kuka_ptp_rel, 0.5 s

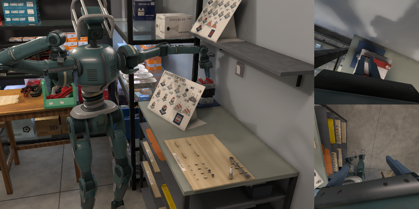R joints 135 63 -102 109 -61 110 -131, 360 -299 417, 0 0 -100, 0 -100 0, 110. L joints 87 109 -89 50 88 -74 21, 117 851 204, 7 27 -96, 98 -19 1, 12. Torso joints 487. Base. Camera 1558 -643 842, -75 53 -40, 58 82 1

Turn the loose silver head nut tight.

R: PTP_REL {A1 0.01, A2 0.16, A3 -0.01, A4 0.04, A5 -0.04, A6 0.03, A7 -0.09}
L: PTP_REL {A1 5.70, A2 -2.97, A3 -0.45, A4 -13.32, A5 9.47, A6 -4.73, A7 -54.96}
L: GRIP(9.4)
